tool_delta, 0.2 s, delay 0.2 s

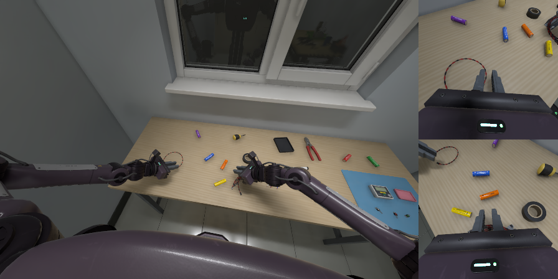R 141 637 326, -48 73 48, 71 0 70, 16. L -182 664 368, 60 64 48, 63 0 -78, 15. Camera 711, 0 77 63, 100 0 0

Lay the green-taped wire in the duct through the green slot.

R500500500 L487496524498500501495
